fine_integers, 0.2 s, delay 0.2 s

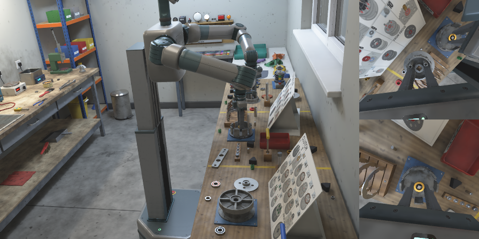R 448 0 67, 0 -1 -100, 27 -96 1, 35. L 509 181 178, 0 -1 -100, -69 -72 1, 29. Base. Camera 543 -1889 953, -22 89 -40, 98 20 -10
44801,38,6739,31028,4263,-30,3464,50898,18120,17801,29052,-11745,75,2949,0,0,0

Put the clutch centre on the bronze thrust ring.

44735,84,4327,31044,4255,-15,2450,50887,18116,17882,29059,-11747,68,1834,-1,8,5
